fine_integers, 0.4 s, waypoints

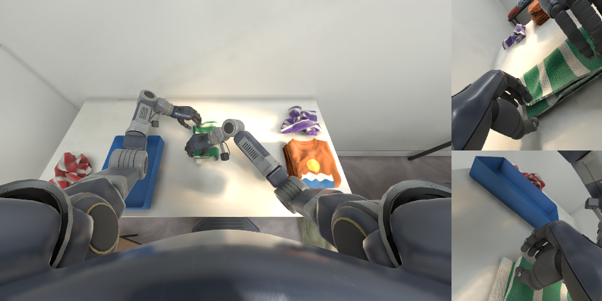R 406 134 45, -1 25 -97, -5 97 25, 27, tips 15 26 124, 21 68 126, 4 67 125, -13 68 122, -27 70 109. L 573 166 36, 2 -26 -97, -6 96 -26, 30, tips 15 -24 125, 21 -69 125, 4 -70 125, -13 -70 122, -28 -71 109. Base. Head 0 62. Camera 99 1 666, 47 0 -88, 0 -100 0
40614,13355,4520,845,-31089,-4027,2652,1493,2598,12386,2097,6770,12552,382,6731,12483,-1259,6761,12192,-2747,6960,10937,57272,16625,3574,-1006,31049,-4107,3013,1493,-2406,12453,2116,-6853,12523,395,-6985,12521,-1258,-6973,12203,-2766,-7128,10891,0,0,0,-9,10808

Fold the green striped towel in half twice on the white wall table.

40837,13707,4553,839,-31274,-2744,2651,1488,2598,12388,2046,6761,12504,382,6725,12486,-1262,6770,12192,-2779,6908,10960,57268,16623,3575,-1007,31049,-4109,2988,1485,-2424,12451,2022,-7029,12516,413,-6843,12480,-1255,-6979,12200,-2760,-7147,10892,3,0,0,-12,10806
